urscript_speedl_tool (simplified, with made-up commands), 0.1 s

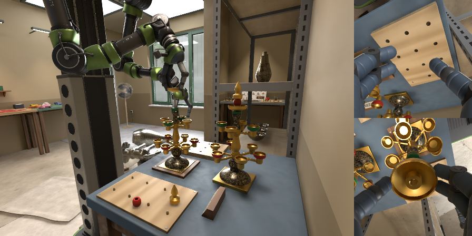R -9 6 659, -1 100 1, -69 -2 73, 49, tips 0 -33 145, 12 32 146, -12 33 146. L 30 165 911, 10 98 -18, 88 0 48, 40, tips 0 29 145, 12 -28 147, -12 -28 146. Base. Camera 333, -1 19 98, 100 3 0

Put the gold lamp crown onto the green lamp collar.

right: speedl(in_tool([0.003, 0.003, 0.032, 0.00, 0.00, 0.00]), a=5)
right: rq_move(185)
right: set_thumb([0.000, 0.000, 0.000])
right: set_index([0.000, 0.000, 0.000])
right: set_middle([0.000, 0.000, 0.000])
left: speedl(in_tool([0.000, 0.000, 0.000, 0.00, 0.00, 0.00]), a=5)
left: rq_move(173)
left: set_thumb([0.000, 0.000, 0.000])
left: set_index([0.000, 0.000, 0.000])
left: set_middle([0.000, 0.000, 0.000])
set_base([0.000, 0.000, 0.00])
